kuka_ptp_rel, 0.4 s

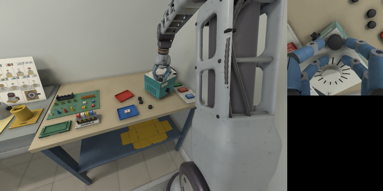R joints 14 25 94 0 61 -86, 856 -140 170, 0 0 -100, 31 95 0, 34, tips 19 -25 147, 18 25 147, -18 20 145, -18 -20 145. Torso joints 319. Base. Head -19 39. Camera 321 162 503, 74 -26 -63, -33 -94 0

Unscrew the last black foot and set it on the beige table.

PTP_REL {A1 1.40, A2 -1.02, A3 1.72, A4 0.17, A5 -0.72, A6 48.69}
GRIP(31.5)
SET_middle({middle_x 0.0, middle_y 1.2, middle_z 0.4})
SET_ring({ring_x 0.0, ring_y -1.1, ring_z 0.4})
